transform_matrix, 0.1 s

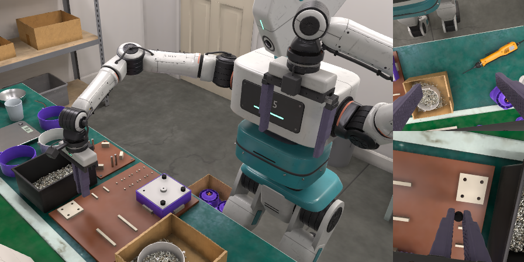R 542 -379 87, 1 -1 -100, 2 -100 1, 15. L 322 169 447, 0 0 -100, 0 100 0, 128. Base. Camera 997 519 928, -61 -57 -54, -69 72 3
right matrix: 1.000 0.021 0.011 0.542 0.021 -1.000 -0.013 -0.379 0.011 0.014 -1.000 0.087; gripper: 0.015
left matrix: -1.000 -0.001 -0.002 0.322 -0.001 1.000 -0.001 0.169 0.002 -0.001 -1.000 0.447; gripper: 0.128
base: 0.000 0.000 0.000

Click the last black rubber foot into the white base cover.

right matrix: 1.000 0.020 -0.001 0.493 0.020 -1.000 -0.006 -0.347 -0.001 0.006 -1.000 0.089; gripper: 0.000
left matrix: -1.000 0.000 0.000 0.322 0.000 1.000 0.000 0.169 0.000 0.000 -1.000 0.448
